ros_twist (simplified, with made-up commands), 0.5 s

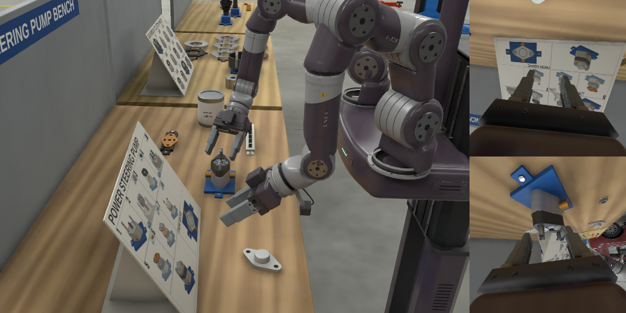R 459 -137 91, 30 71 -64, -93 38 -1, 66. L 415 246 149, 75 -13 -65, 17 99 0, 52. Base. Camera 392 1104 729, 2 -89 -46, -100 -3 2

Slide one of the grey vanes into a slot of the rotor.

right_twist: {linear: {x: -0.037, y: -0.198, z: 0.019}, angular: {x: -0.10, y: 0.09, z: -1.09}}
right_gripper: {position: 0.066}
left_twist: {linear: {x: 0.000, y: -0.002, z: 0.001}, angular: {x: 0.00, y: 0.00, z: 0.00}}
left_gripper: {position: 0.052}
cmd_vel: {linear: {x: 0.000, y: 0.000}, angular: {z: 0.000}}
